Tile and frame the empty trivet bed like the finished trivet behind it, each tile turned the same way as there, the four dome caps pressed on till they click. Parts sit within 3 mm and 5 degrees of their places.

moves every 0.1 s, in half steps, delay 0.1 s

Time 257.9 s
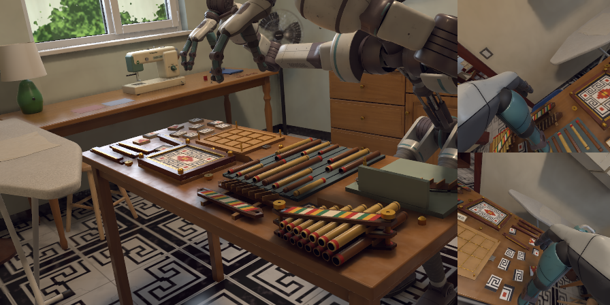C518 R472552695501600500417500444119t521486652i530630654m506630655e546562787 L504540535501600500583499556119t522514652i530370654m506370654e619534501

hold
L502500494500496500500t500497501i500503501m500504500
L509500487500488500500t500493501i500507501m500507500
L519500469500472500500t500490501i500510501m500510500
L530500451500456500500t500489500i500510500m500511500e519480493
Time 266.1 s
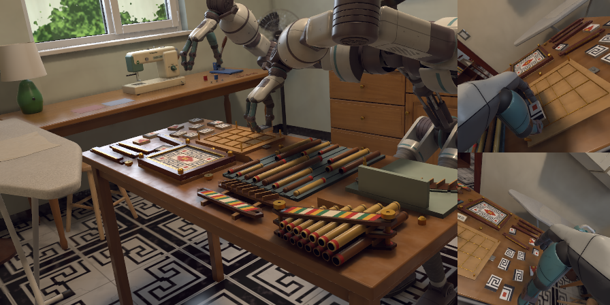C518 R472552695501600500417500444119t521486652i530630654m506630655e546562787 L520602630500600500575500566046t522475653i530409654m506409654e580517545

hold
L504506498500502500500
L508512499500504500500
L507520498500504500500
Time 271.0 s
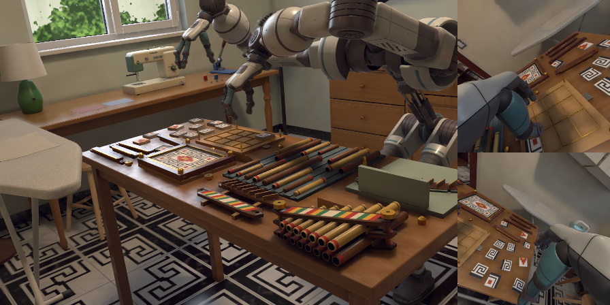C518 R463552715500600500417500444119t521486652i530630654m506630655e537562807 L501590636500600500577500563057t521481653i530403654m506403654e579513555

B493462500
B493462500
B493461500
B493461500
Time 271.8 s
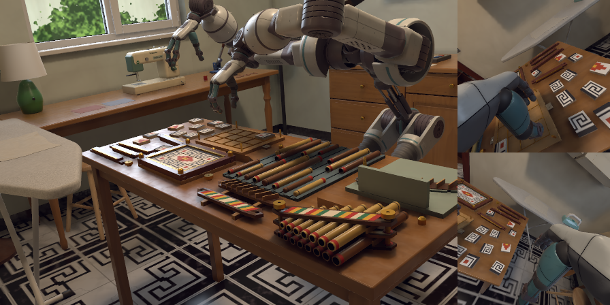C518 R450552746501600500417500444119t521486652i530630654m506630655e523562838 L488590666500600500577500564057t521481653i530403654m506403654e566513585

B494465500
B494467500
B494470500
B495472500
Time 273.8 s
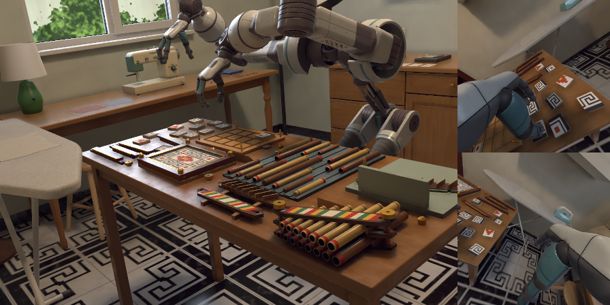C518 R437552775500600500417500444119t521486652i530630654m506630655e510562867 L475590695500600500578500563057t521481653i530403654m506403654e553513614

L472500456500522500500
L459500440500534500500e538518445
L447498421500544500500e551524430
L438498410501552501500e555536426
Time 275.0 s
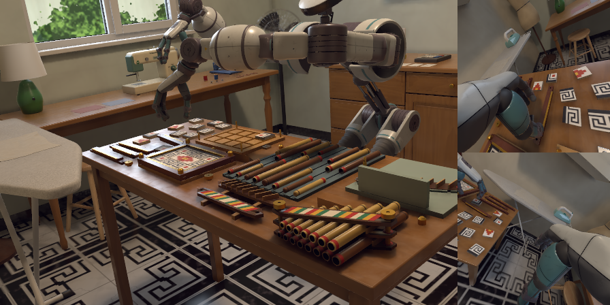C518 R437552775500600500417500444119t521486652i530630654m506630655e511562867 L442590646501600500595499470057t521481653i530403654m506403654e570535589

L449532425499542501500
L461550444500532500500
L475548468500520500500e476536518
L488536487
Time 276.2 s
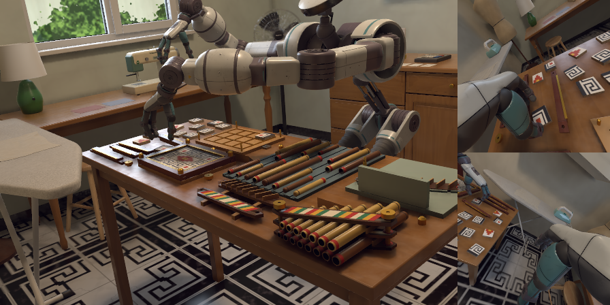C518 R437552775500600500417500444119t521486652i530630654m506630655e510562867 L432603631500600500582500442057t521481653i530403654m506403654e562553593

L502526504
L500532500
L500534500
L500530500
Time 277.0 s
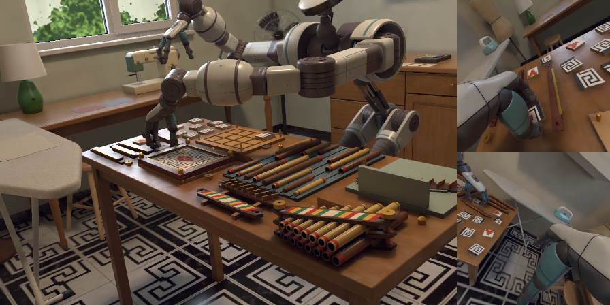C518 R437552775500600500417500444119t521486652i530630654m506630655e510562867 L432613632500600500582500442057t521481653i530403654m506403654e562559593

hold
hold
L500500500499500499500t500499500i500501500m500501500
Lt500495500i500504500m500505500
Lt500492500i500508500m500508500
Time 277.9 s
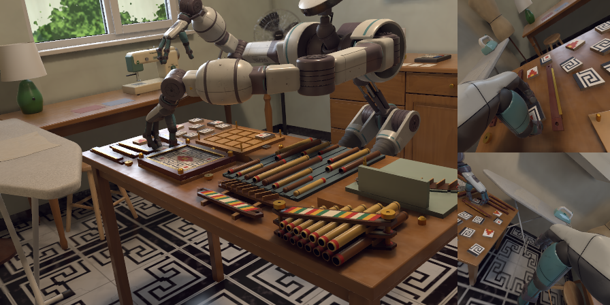C518 R437552775500600500417500444119t521486652i530630654m506630655e511562867 L432613632501600500582499442047t521476653i530409654m506409655e562557593

Lt501492498i500505499m500503499
L500498500t500492499i500507499m500505499
L500486500
L503470503t500492499
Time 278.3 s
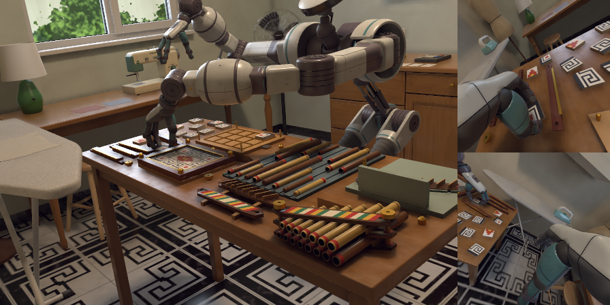C518 R437552775501600500417500444119t521486652i530630654m506630655e510562867 L432613632501600500582499442046t522474652i530408654m506408654e562557593

L520448510500502500500t500490499
L545434518500506500500
L575442529500508500500e554466457
L600460543500510500500e566470449
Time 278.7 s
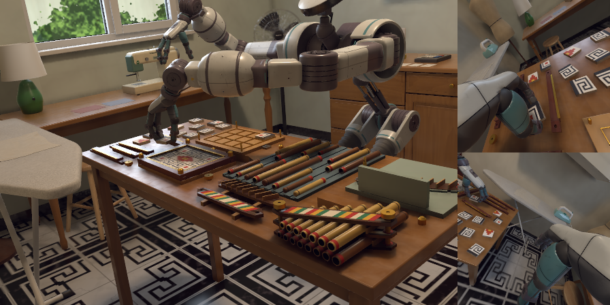C518 R437552775501600500417500444119t521486652i530630654m506630655e510562867 L438601635500600500580500440045t521475653i530409654m505409654e568551588

L614482550500512500500e573484447
L616494550501512499500e572494452
L616504550503512497500e571500456
L616502550503512497500e564496463
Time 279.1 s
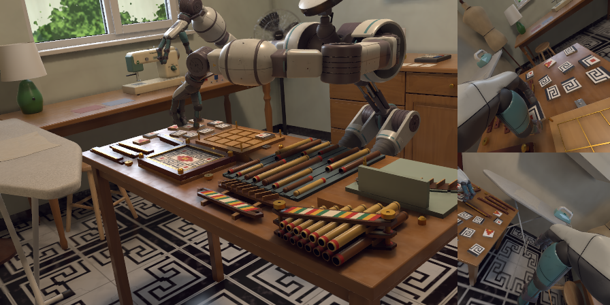C518 R437552775501600500417500444119t521486652i530630654m506630655e510563867 L459598644499600499576500435045t521475653i530409654m505409654e580549580

L618502551501512499500e565496466
L615504551501512499500e556500472
L605514547503512497500e550506477
L589520538503510497500e539510483
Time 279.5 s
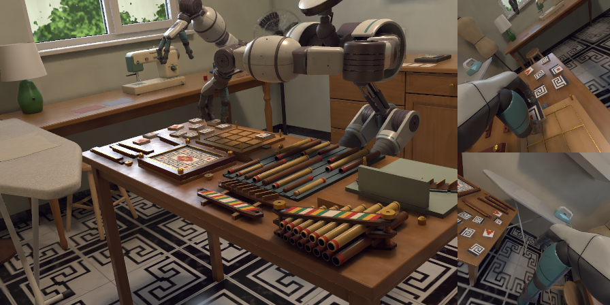C518 R437552775501600500417500444119t521486652i530630654m506630655e510563867 L483598655499600499570500429045t521475653i530409654m505409654e594548573

L558524525e525512490
L531524514500504497500e514508493
L510516506
hold
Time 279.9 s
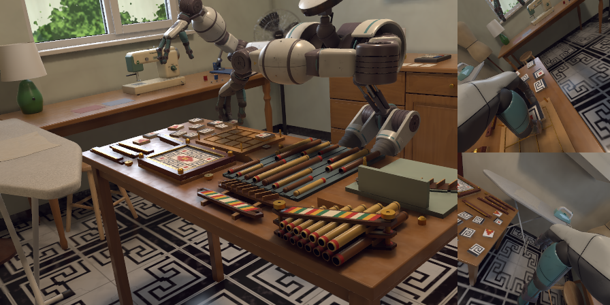C518 R437552774500600500417500444119t521486652i530630654m506630655e511562867 L496602661499600499567500425045t521475653i530409654m505409654e600549570

L500502500501500499500
hold
hold
L501502499500504500500
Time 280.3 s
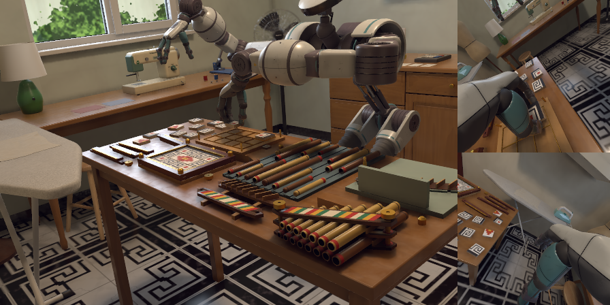C518 R437552775501600500417500444119t521486652i530630654m506630655e511562867 L497603662500600500566500425045t521475653i530409654m505409654e600550570

L502504494500506500500
L502508494500506500500
L502510494500504500500
L501514496
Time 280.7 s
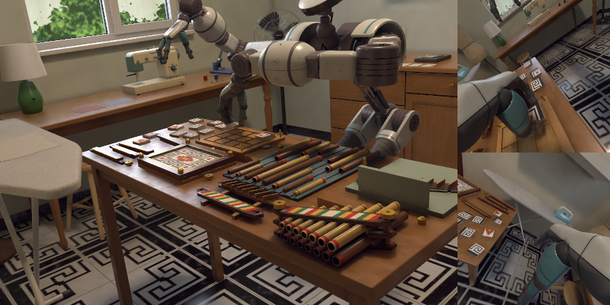C518 R437552775501600500417500444119t521486652i530630654m506630655e511562867 L497605661500600500563500423045t521475653i530409654m505409654e601552570

L501516499500502500500
L500518500
L499516501
L500512500
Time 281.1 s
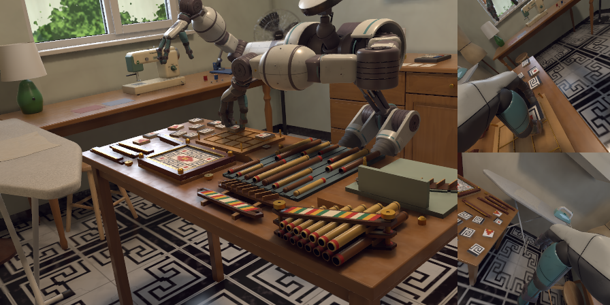C518 R437552775500600500417500444119t521486652i530630654m506630655e511562867 L497608660500600500563500422045t521475653i530409654m505409654e601553570

L500506500
L500502500
hold
hold
L500502500t500495499i500503500m500502500
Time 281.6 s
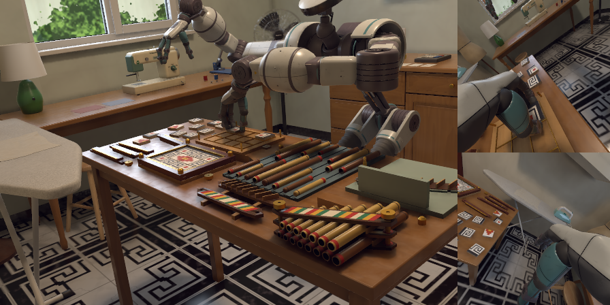C518 R437552775500600500417500444119t521486652i530630654m506630655e511562867 L497609660500600500563500422045t521475653i530409654m505409654e601554570

Lt501500500i500501500m500501500
Lt500501500i500499500m500499500
hold
Lt500501500i500499500m500499500
Lt500501500i500499500m500498500
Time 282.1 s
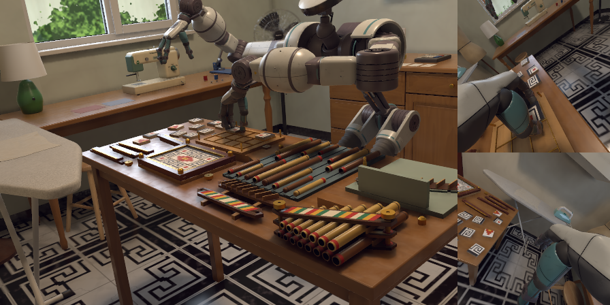C518 R437552775501600500417500444119t521486652i530630654m506630655e511562867 L497610660500600500563500422049t521477653i530407654m505407654e601554570

Lt500504500i500496500m500496500
Li500495500
Li500495500m500499500
L499494501t500501500
L496482502
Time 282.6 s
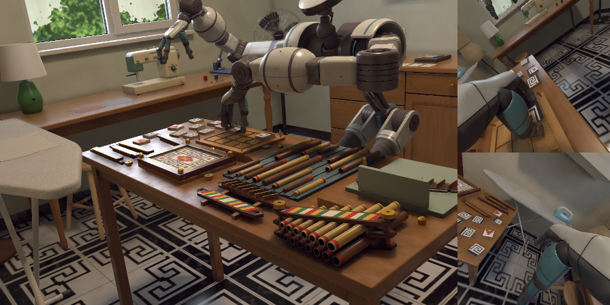C518 R437552775501600500417500444119t521486652i530630654m506630655e511562867 L497610660500600500563500422056t521480653i530403654m505404654e601554570

L481470510500498500500t500501500i500501500e478478510
L455464527500496500500i500502500m500499500e452472521
L428470546500494500500e423476536
L404484557500494500500e402486550
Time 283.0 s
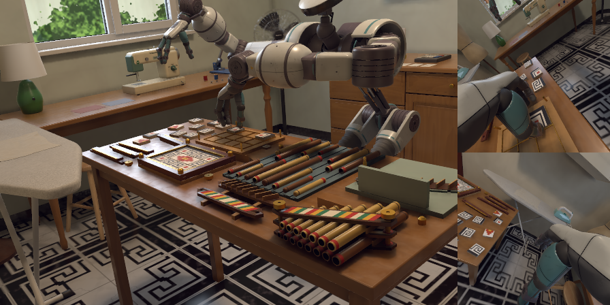C518 R437552774500600500417500444119t521486652i530630654m506630655e510562867 L493604663500600500564500423057t521481653i530403654m505404654e596551572

L400500559500492500500e404490554
L410508554499492501500
L433514540
L460520524500498503500
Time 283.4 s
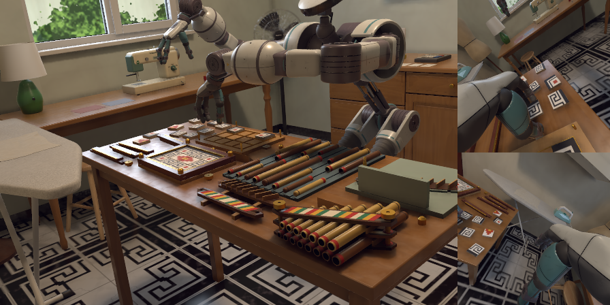C518 R436552775501600500417500444119t521486652i530630654m506630655e510562867 L473603674501600500568499426057t521481653i530404654m505403654e576548582

L481518510
L493510502
hold
hold
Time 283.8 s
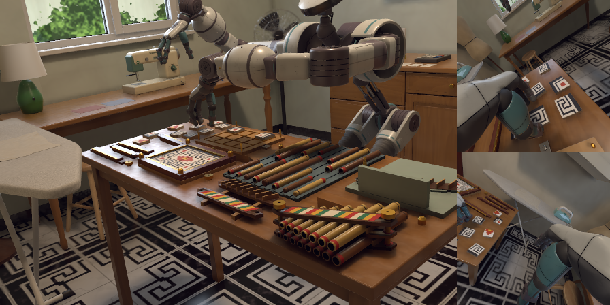C518 R437552774500600500417500444119t521486652i530630654m506630655e510562866 L467606677500600500568500427057t521481653i530404654m505403654e571550586

L503508500
L503518500500502500500
L501526499500504500500
L500530497
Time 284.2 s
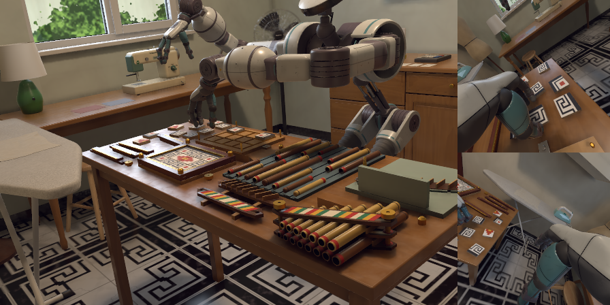C518 R437552775500600500417500444119t521486652i530630654m506630655e511562867 L467608677500600500568500426057t521481653i530404654m505403654e571553586

L501526499e500508500
L500516500
L500504500
hold
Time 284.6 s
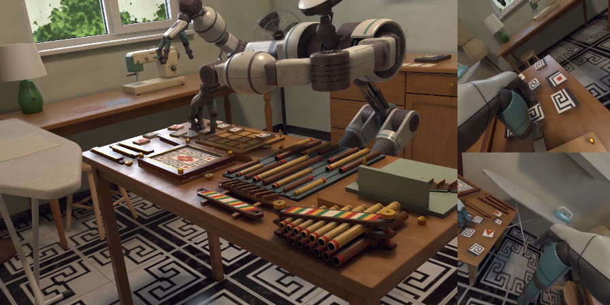C518 R437552774500600500417500444119t521486652i530630654m506630655e511562867 L467612677500600500567500426057t521481653i530404654m505403654e571554586

L500502500
hold
Lt500498500i500501500m500501500
Lt500494500i500504500m500505500
Lt500491500i500508500m500508500
Lt500489500i500511500m500510500
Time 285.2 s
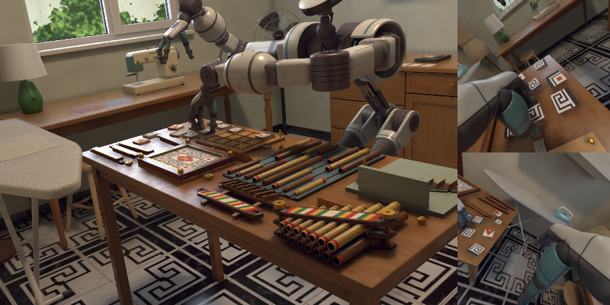C518 R437552775500600500417500444119t521486652i530630654m506630655e511562867 L467613677500600500567500426052t521479653i530406654m505406654e571554586

Lt501497500i500501500m501500500
Lt501494499i500501500m501499500
Lt501490498i500502499m500500499
Li500504499m500502499
Lt501489498i500507499m500506499
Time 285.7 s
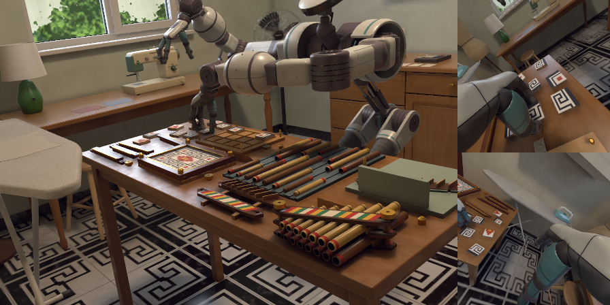C518 R437552775500600500417500444119t521486652i530630654m506630655e511562867 L467613677500600500567500426046t521475653i530409654m506408655e571554586

L500500500
L500490500m500505499
L504474496
L516454479
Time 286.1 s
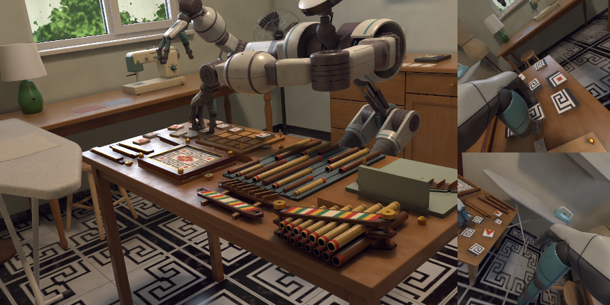C518 R437552775501600500417500444119t521486652i530630654m506630655e511562867 L467611677500600500567500426045t522475653i530409654m506409655e571554586

L531444458e541474472
L551458433e564482458
L564478415e586494448
L564496412e590508449
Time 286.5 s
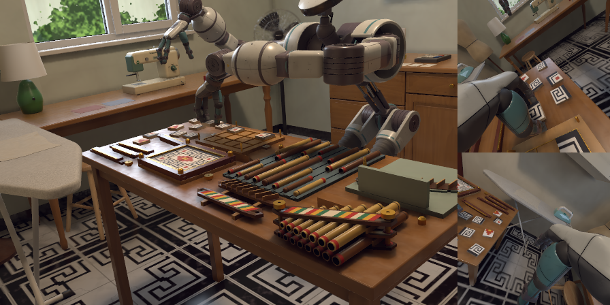C518 R437552775501600500417500444119t521486652i530630654m506630655e510563867 L476602667500600499567500426045t522475653i530409654m506409655e580550580

L556504424e578512460
L541514448500502497500e551512476
L522514472e526506488
L508510488
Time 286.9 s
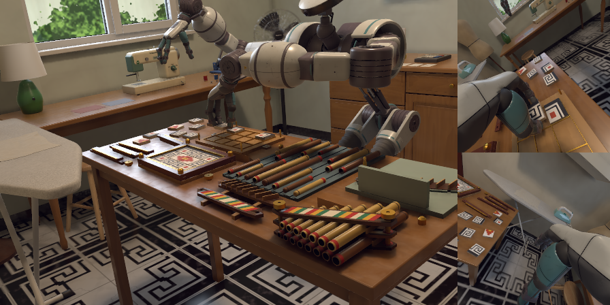C518 R437552774500600500417500444119t521486652i530630654m506630655e510563866 L487603653500600500566500425045t522475653i530409654m506409655e596552572

hold
hold
hold
L500504500500504500500
L499508499500506500500
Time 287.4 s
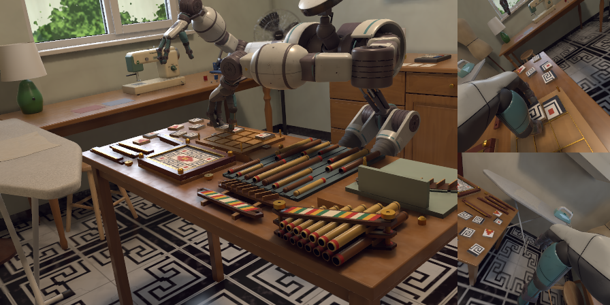C518 R437552775500600500417500444119t521486652i530630654m506630655e510562867 L487604652500600500566500425045t522475653i530409654m506409655e598552571

L499516499500506500500
L499518499
L500518500t500490499
L500514500
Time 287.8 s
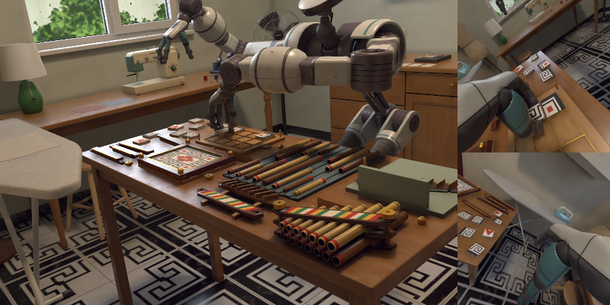C518 R437552775501600500417500444119t521486652i530630654m506630655e510562867 L487607652500600500564500423045t522475653i530409654m506409655e597554571

L500512500
L500508500
hold
hold
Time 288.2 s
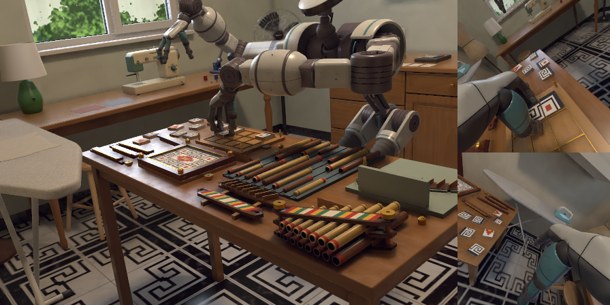C518 R437552775500600500417500444119t521486652i530630654m506630655e510562867 L487610652500600500564500423046t521475653i530409654m506409654e597556571

Lt500492498i500504499m500503499
Lt500497500i500501500m500501500
L500500500499500499500t500501500i500499500m500499500
hold
Lt500501500i500499500m500499500
Lt500501500i500499500m500499500
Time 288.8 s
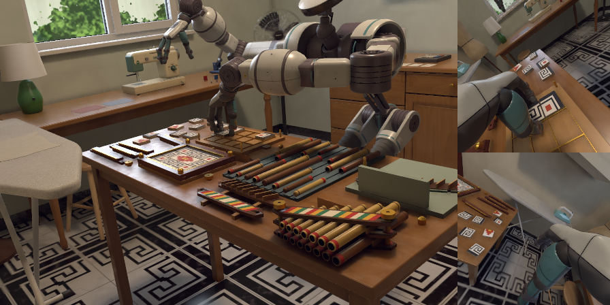C518 R437552775500600500417500444119t521486652i530630654m506630655e510562867 L487610652501600499564499423049t521477653i530408654m506407655e597555571

Lt500503500i500497500m500497500
Lt500505500i500494500m500496500
Lt500503500i500494500
Li500495500m500498500
L500494500i500498500
L500480503500498500500i499500500m500499500
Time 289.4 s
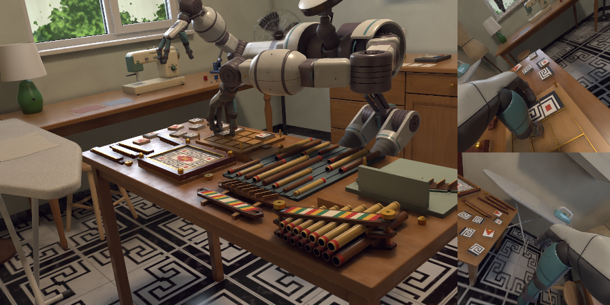C518 R437552775501600500417500444119t521486652i530630654m506630655e510562867 L487610652501600499564499423058t521481653i530402654m506404655e597555571

L499464513500484500500i500502500e503468500
L499454531500464500500i500502500e501446501
L497458546501448501500
L497472551501440501500
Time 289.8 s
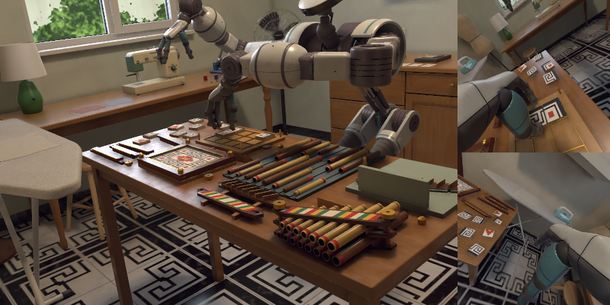C518 R437552774501600500417500444119t521486652i530630654m506630655e510562867 L487603654501600499573499432058t521481653i530403654m506403655e597549572

L496484553501438501500e473470516
L498492554499436501500e459476522
L496496555499434501500e442478532
L496496558499432501500e428474543
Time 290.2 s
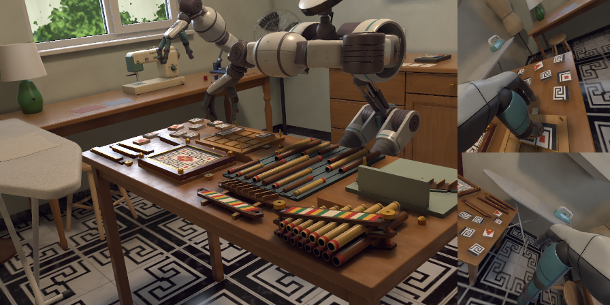C518 R437552774501600500417500444119t521486652i530630654m506630655e511562867 L486599665501600500596499471058t521481653i530403654m506403655e591541575

L498504562500428500500e414476555
L495504563499424501500e400472574
L496506565499426501500e395474586
L498518560497432500500e400486585
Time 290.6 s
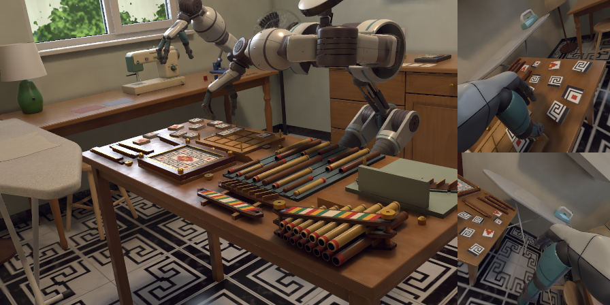C518 R437552774501600500417500444119t521486652i530630654m506630655e510562867 L485599680500600501596500529058t521481653i530403654m506403655e568535590

L497524551499440499500e412496585
L498528536499456499500
L498524520497476500500
L502520507499490499500
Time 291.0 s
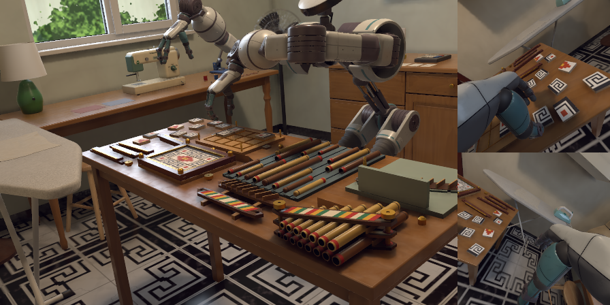C518 R436552775501600500417500444119t521486652i530630654m506630655e511562867 L484603689500600501579500561058t521481653i530403654m506403655e556535601

hold
L500500500
hold
L500502500
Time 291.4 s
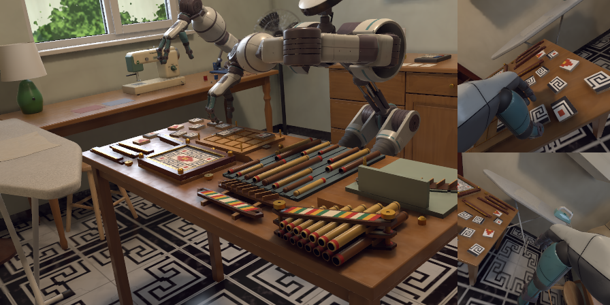C518 R437552774501600500417500444119t521486652i530630654m506630655e511562867 L484605689500600501576500565058t521481653i530403654m506403655e554536603

L497510500500504500500
L497518500500506500500
L497528500500506500500
L500534500
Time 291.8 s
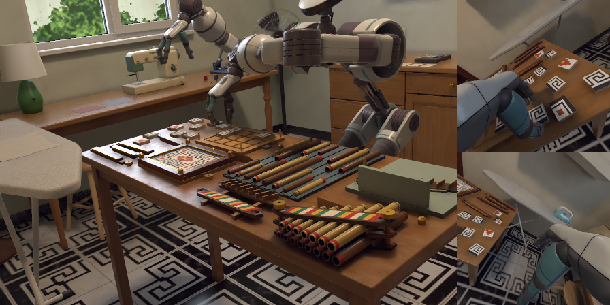C518 R437552775500600500417500444119t521486652i530630654m506630655e511562867 L483607689500600500578500563058t521481653i530403654m506403655e554539603

L500528500e499510499
L500518500
L500508500
L500504500
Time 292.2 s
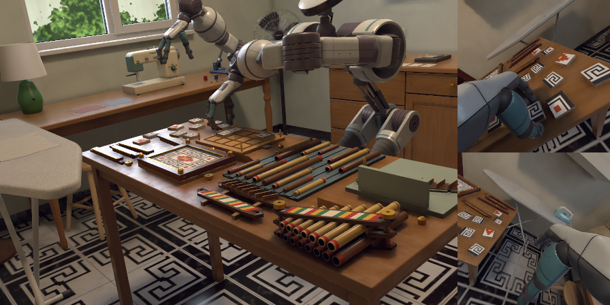C518 R437552775501600500417500444119t521486652i530630654m506630655e510562867 L483612690500600500579500562057t521481653i530403654m506403655e553540603

hold
hold
Lt500497500i500503500m500503500
Lt500493500i500506500m500507500
Lt500490500i500509500m500510500
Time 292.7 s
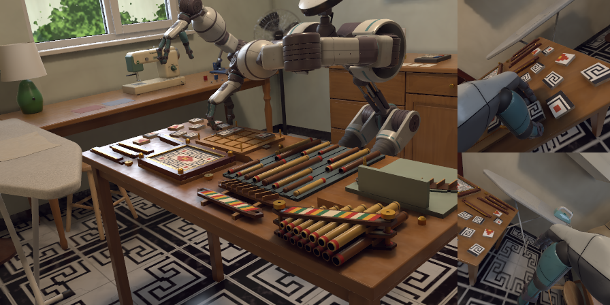C518 R437552775500600500417500444119t521486652i530630654m506630655e510562867 L483613690500600501579499562056t521481653i530404654m506404654e553541603

Lt500497500i500502500m501500500
Lt501495499i500501500m500500499
L499504499t501491498i500503499m500501499
Lt501489498i500506499m500503499
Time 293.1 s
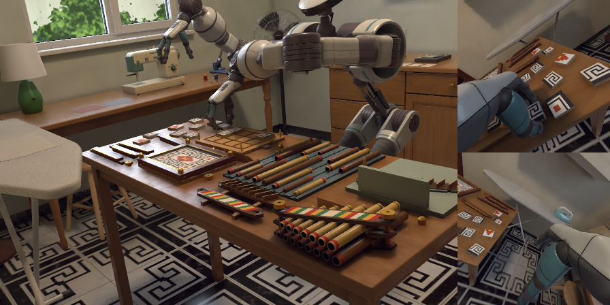C518 R437552775500600500417500444119t521486652i530630654m506630655e510562867 L483613690500600501579499562048t521477653i530409654m506408654e553541603

hold
L500500500t501490499i500507499m500504499
L500488500
L501472496
L511448478
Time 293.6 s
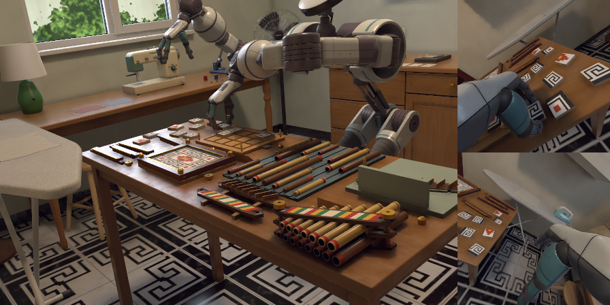C518 R437552775501600500417500444119t521486652i530630654m506630655e510562867 L483611689500600501579500562046t521475653i530409654m506409654e554539602

L523434456500498500500e542462465
L539442425500496500500e566466444
L551462403500496500500e588478425
L557484390500496500500e600494420
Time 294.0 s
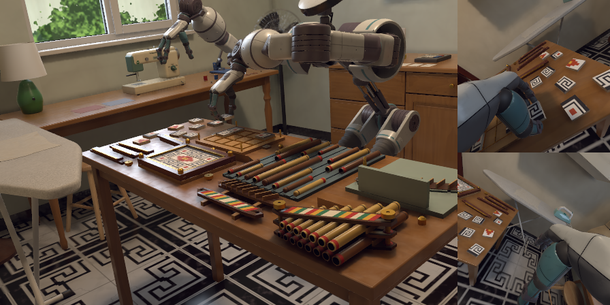C518 R437552775501600500417500444119t521486652i530630654m506630655e511562867 L488600681500600500578500563046t521475653i530409654m506409654e562534595

L556498389499496499500e604506421
L552512399500496497500e599512433
L544522414500496497500e586516448
L528524444500496500500
